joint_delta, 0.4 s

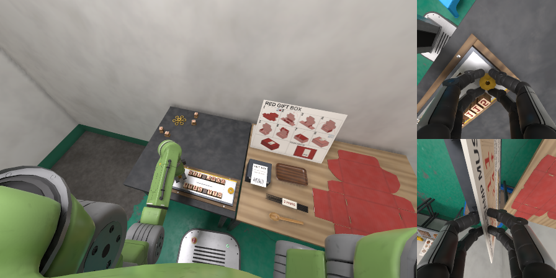R joints 101 -6 96 46 116 150 7, -18 -673 1248, -10 -36 -93, 98 14 -16, 0, tips 18 -7 146, 18 7 146, -18 7 146, -18 -6 146. L joints 2 -26 43 81 42 -122 -106, 400 206 880, 0 0 -100, 83 55 0, 5, tips 20 11 147, 18 -11 147, -18 -10 146, -18 10 146. Torso joints 837. Base. Head 8 55. Camera 102 7 1673, 57 8 -82, 14 -99 0

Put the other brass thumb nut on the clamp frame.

R499498504500497500499501t500525484i499465477m500465477r499537471 L502503491498493512491501t499500500i500500500m500500500r500499500 B500500500
